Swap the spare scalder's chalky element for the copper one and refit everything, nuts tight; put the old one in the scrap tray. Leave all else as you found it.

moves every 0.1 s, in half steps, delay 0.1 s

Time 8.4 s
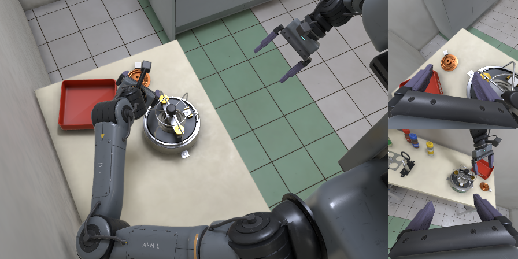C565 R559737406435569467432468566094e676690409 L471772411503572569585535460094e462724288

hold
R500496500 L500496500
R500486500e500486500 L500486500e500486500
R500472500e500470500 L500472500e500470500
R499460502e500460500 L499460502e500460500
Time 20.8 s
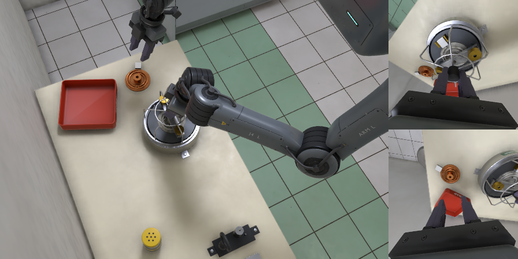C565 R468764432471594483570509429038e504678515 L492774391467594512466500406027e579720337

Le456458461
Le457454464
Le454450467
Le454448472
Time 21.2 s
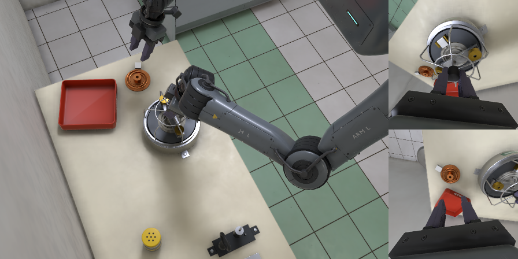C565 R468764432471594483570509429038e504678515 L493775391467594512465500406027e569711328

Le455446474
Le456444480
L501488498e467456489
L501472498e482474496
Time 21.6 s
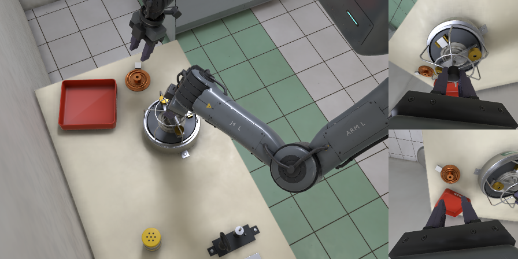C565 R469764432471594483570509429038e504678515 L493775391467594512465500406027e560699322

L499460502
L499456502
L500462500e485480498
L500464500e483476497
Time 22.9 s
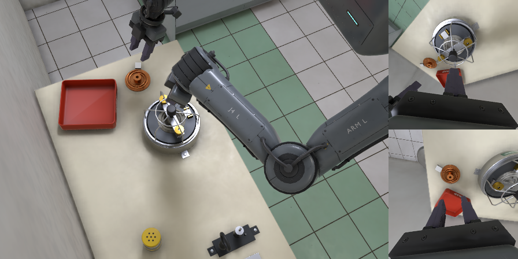C565 R469764432471594483570509429038e504678515 L493756389468594512465500406000e554689318

L500500500500500500540
L500500500500500500527
hold
hold
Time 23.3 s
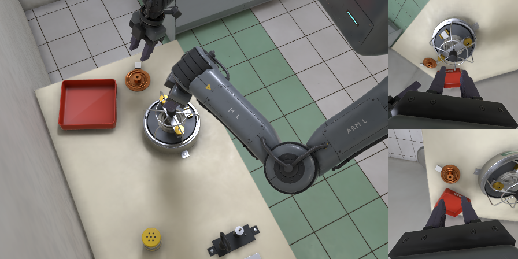C565 R469764432471594483570509429038e504678515 L493756389468594512465500406042e554690318

hold
L499518502
L497544505
L496564510
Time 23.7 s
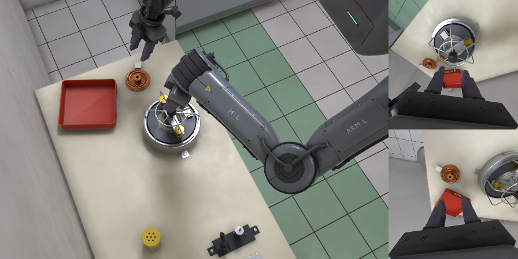C565 R468764432471594483570509429038e504678515 L493759389468594512465500406042e555690318

L496570510
L499560506
L501544503
L500524500
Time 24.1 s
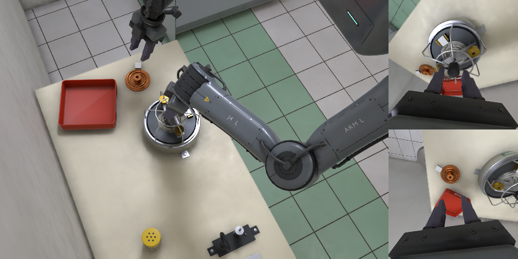C565 R469764432471594483570509429038e504678515 L493773391468594512465500406042e557696321

L500508500
L500504500498500499460
L500504500498500499460
L500504500499500502460
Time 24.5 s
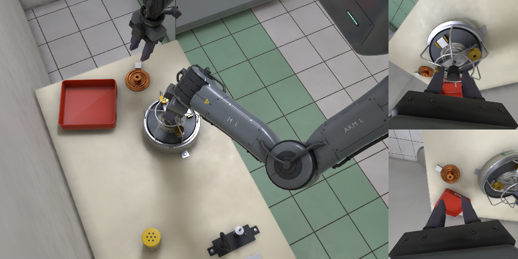C565 R468764432471594483570509429038e504678515 L493774391468594512465501406041e558697322

hold
L501502498498500499472
L501502498498500499500
hold
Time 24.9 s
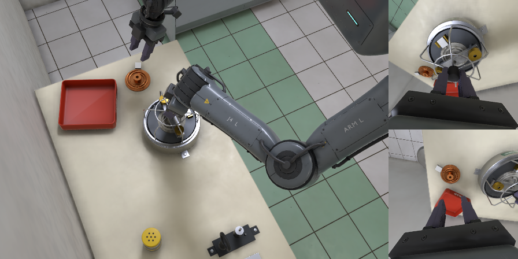C565 R468764432471594483570509429038e504678515 L493775391468594512465500406027e558697322

hold
L501492498
L501482498
L497474501e491486495
L497476501
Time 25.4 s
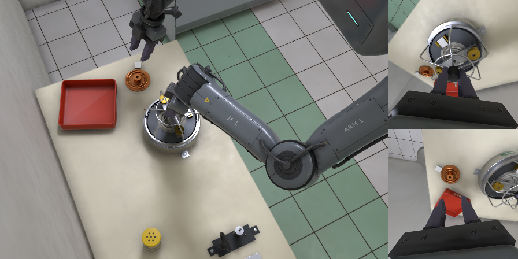C565 R469764432471594483570509429038e504678515 L493772391468594512465500406027e557696321

L500484500
hold
hold
hold
R500500500500500500503 L500484500
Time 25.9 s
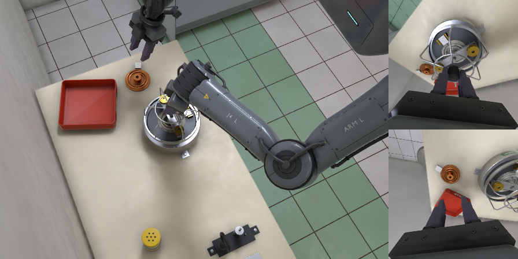C565 R469764432471594483570509429038e504678515 L493770391468594512465500406027e556695321

L500468500
L498462499
L500460500
L504454493
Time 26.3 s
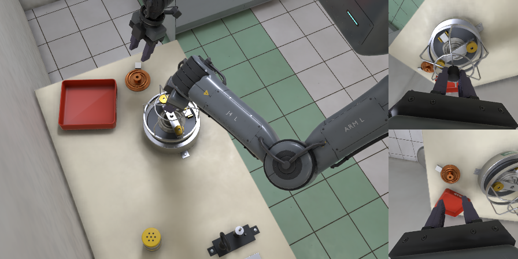C565 R469764432471594483570509429041e504678515 L493764391468594512465500406027e555693320

R501500498498506499500 L510450480e496476476
R507504485488538493500 L523460451e508462446
R515510472478572486500 L537478424e531468423
R521512466473586483500 L544492410e551482417
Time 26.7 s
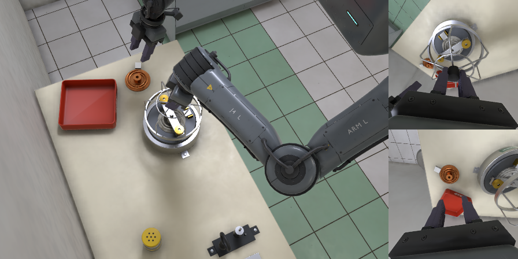C565 R469764432471594483560504420041e504679514 L495755386468594512465500406027e555687314

R518510467472588485500 L547498409
R517510468472588485500 L544498410
R517510468474584484500 L542500413
R513508475481564488500 L533500436
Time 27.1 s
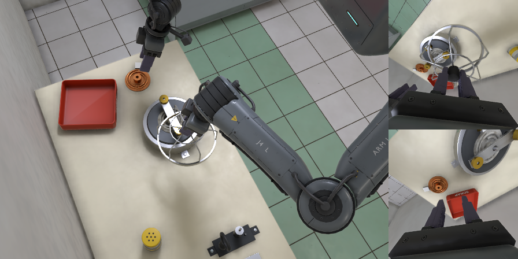C565 R473766424471594483498481402041e505686509 L505754366468594512465500406027e569685297

R509504482487542494500e530552486 L521500459
R505502489489532495500e564588483 L513500471
R507504488490528494500e583604472 L515500472
R506504490491528495500e587600458 L516500470
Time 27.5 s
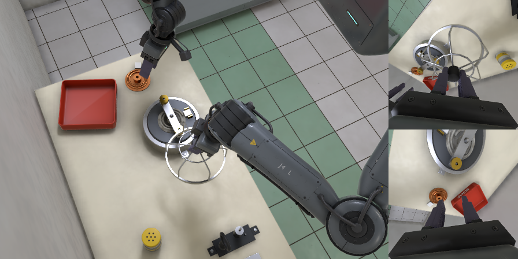C565 R475767419470594482460471413041e512699505 L511754355468594512465500406027e578683289

R504504490491532495500e592594442 L514502469
R504504486489540495500e608594416 L513518471
R509506482485550493500e615584397 L513536471
R512508481485554491500e604560404 L516546470
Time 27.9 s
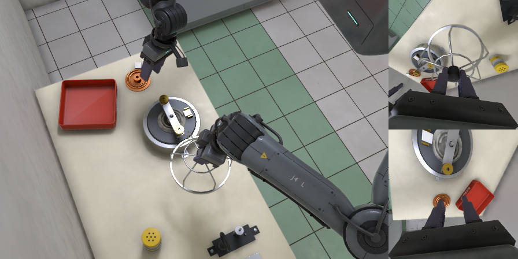C565 R477768417471594482438467429041e533721492 L514755348468594512465500406027e585682285

R510506476481564488500e599540404 L510562480
R513506471480580483500e597528414 L501584494
R519508469483588478500e582514428 L503592499
R520506468488588474500e554504446 L502586501
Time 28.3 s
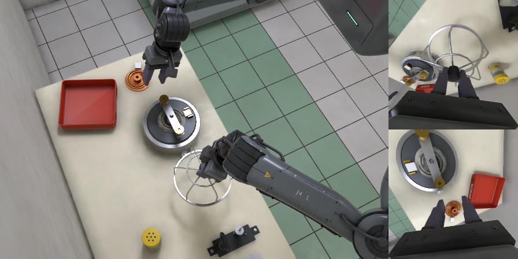C565 R480771412473595484409469473041e557731470 L516770344468594512465500406027e591687285

R519506469496588469500e522498460 L500566500
R521508470503586464500e493496470 L499544502
R517512476507576469500e473498486 L497522501
R515520483508566479500e467498501
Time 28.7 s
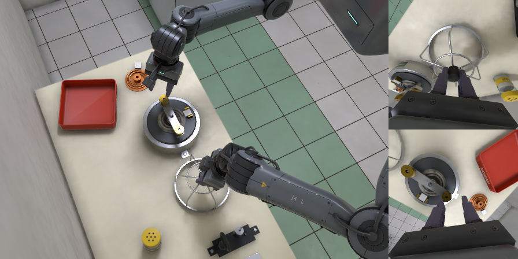C565 R486773406490599494408493539041e563731459 L516785344468594512465500406027e592693288

R508518491506544490500e474498508
R502508497502518497500e487500506
R498502499e493500503
R500500500500500500500
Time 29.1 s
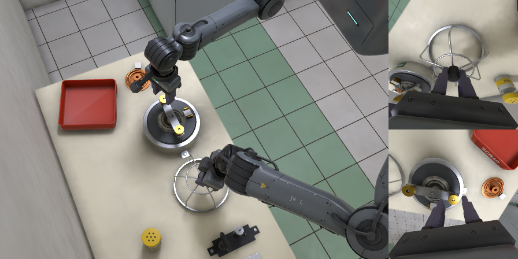C565 R488777404500600500426500567041e559731459 L516786344468594512465500406027e592693289

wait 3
L500502500500500500510
L500500500500500500516
hold
hold
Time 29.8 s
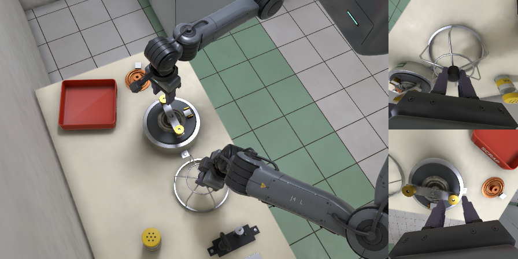C565 R488777404500600500426500567041e558731460 L516786344468594512465500406027e592693288

hold
R500502500 L500498500
R500514500 L500486500
R500526500 L500472500
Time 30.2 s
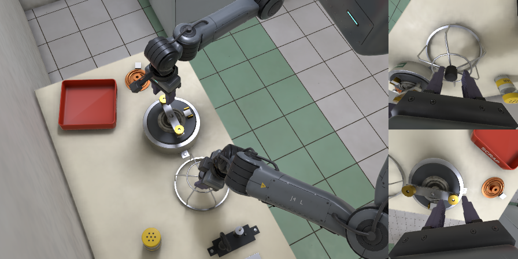C565 R488777404500600500426500567041e558731460 L516786344468594512465500406043e592693288

R500528500 L500466500
R500524500 L499468502
R500514500 L499480502
hold
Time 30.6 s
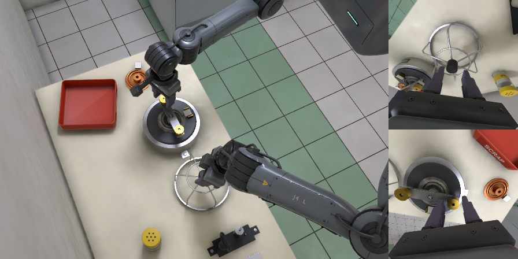C565 R488783404500600500426500567041e558731460 L516779344468594512465500406043e592691287

hold
R500500500500500500460
hold
L500500500
hold
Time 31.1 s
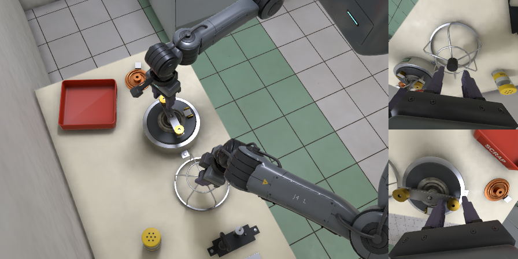C565 R488783404500600500426500567040e558731460 L516779344468594512465500406043e592691287

hold
hold
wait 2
R500500500500454500500e495500504 L503482499500510500500
R500498500500408500500 L504464500498520499500
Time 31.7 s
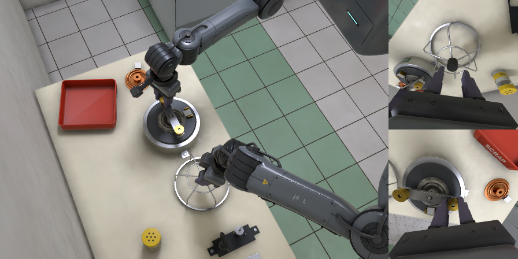C565 R488783404500600500426500567025e558731460 L516779344468594512465500406043e592691287

R500498500500392500500 L509460496498526499500
R500498500500390500500 L515462495500530500500
R500498500500392500500 L522470490500530500500
R500498500500392500500 L528476489500530500500
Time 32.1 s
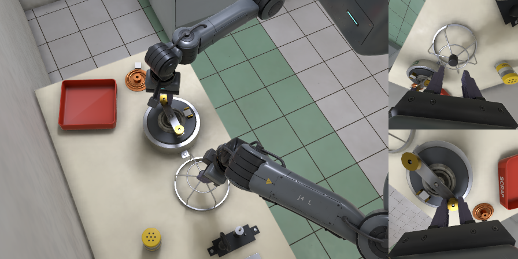C565 R488783404500600500400500497025e559731459 L519770343471594517448500414043e593686283

R500498500500392500500 L539484486501530498500
R500498500500390500500 L544490482500528500500
R500498500500390500500 L541496483502526501500
R500498500500392500500 L534500486502520501500
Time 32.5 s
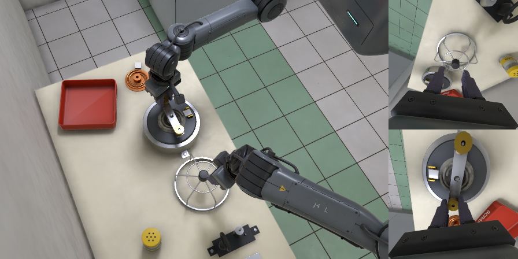C565 R488783404500600500435500424025e559731457 L526766340476594523431499428043e599681279

R500498500500392500500 L520500491500512500500
R500498500500392500500 L507500497500504500500
R500498500500392500500
R500498500500392500500e486494473
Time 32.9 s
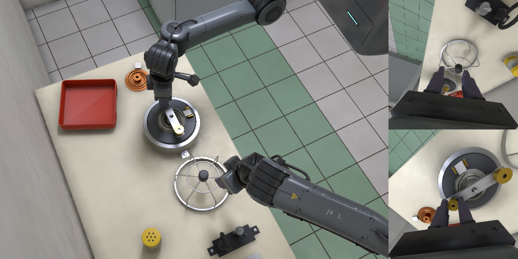C565 R488783404500600500513500401025e558730453 L531766338478594526423500436043e603679277

R500498500500392500500
R500500500500392500500
R500500500500390500500e493496489
R500498500500390500500e499500497
